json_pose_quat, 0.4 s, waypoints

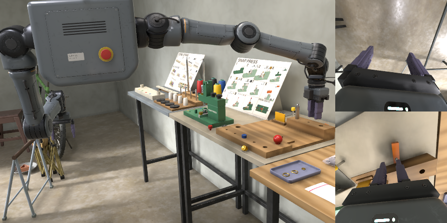R -7 -890 865, -1 1 -100, -100 -6 1, 29. L 470 220 760, 0 0 -100, 0 100 0, 94. Base. Camera -1126 -71 1268, 95 -16 -26, -18 -98 -7
{"right": {"position": [-0.007, -0.890, 0.865], "rotation": [0.000, -0.729, 0.684, 0.007], "gripper": 0.029}, "left": {"position": [0.470, 0.220, 0.760], "rotation": [0.000, 0.000, 1.000, -0.001], "gripper": 0.094}, "base": [0.000, 0.000, 0.000]}

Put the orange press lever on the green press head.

{"right": {"position": [-0.026, -0.893, 0.861], "rotation": [0.001, -0.708, 0.706, 0.000]}, "left": {"position": [0.469, 0.220, 0.760], "rotation": [0.000, 0.000, 1.000, 0.000]}}
